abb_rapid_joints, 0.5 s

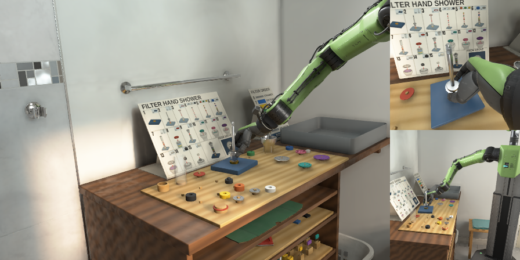R joints -39 69 94 -47 156, 356 -606 69, 57 -3 -82, -5 -100 0, 21, tips 15 22 124, 15 71 125, 7 44 65, -10 41 57. Torso joints 771. Base. Camera 914 514 427, -33 -92 -21, -93 35 -6
MoveAbsJ [-38.9,69.3,94.5,-46.6,155.7], vmax, fine, tool0;
g_MoveTo 21.0;
Set_thumb [14.9,21.6,124.2];
Set_index [15.2,71.3,125.2];
Set_middle [6.6,43.8,64.9];
Set_ring [-10.3,41.5,57.4];
Set_torso [770.8];
Set_base [0.0,0.0,0.0];

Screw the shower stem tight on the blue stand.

MoveAbsJ [-6.8,47.4,88.5,-91.0,149.2], vmax, fine, tool0;
g_MoveTo 5.8;
Set_thumb [17.6,50.2,115.6];
Set_index [18.6,44.6,116.2];
Set_middle [6.6,44.8,62.7];
Set_ring [-10.3,43.1,55.8];
